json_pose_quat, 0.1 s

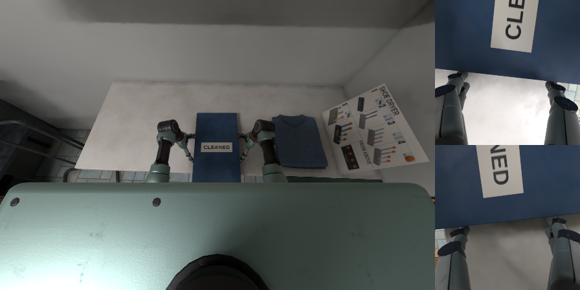R 444 -139 40, 0 29 -96, 100 -7 -2, 126, tips 0 -75 145, 12 74 147, -12 74 147. L 443 149 38, -1 -29 -96, -100 -7 3, 126, tips 0 75 145, 12 -74 146, -12 -74 146. Base. Head 0 66. Camera 116 0 819, 41 0 -91, 0 -100 0
{"right": {"position": [0.444, -0.139, 0.040], "rotation": [0.106, -0.724, -0.674, -0.098], "gripper": 0.126, "thumb": [0.000, -0.075, 0.145], "index": [0.012, 0.074, 0.147], "middle": [-0.012, 0.074, 0.147]}, "left": {"position": [0.443, 0.149, 0.038], "rotation": [0.110, 0.724, -0.674, 0.097], "gripper": 0.126, "thumb": [0.000, 0.075, 0.145], "index": [0.012, -0.074, 0.146], "middle": [-0.012, -0.074, 0.146]}, "base": [0.000, 0.000, 0.000], "head": [0.000, 1.149]}

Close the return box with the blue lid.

{"right": {"position": [0.441, -0.135, 0.041], "rotation": [0.108, -0.727, -0.671, -0.102], "thumb": [0.000, -0.075, 0.146], "index": [0.012, 0.072, 0.147], "middle": [-0.012, 0.074, 0.146]}, "left": {"position": [0.441, 0.145, 0.040], "rotation": [0.111, 0.727, -0.670, 0.102], "thumb": [0.000, 0.073, 0.146], "index": [0.012, -0.072, 0.147]}}
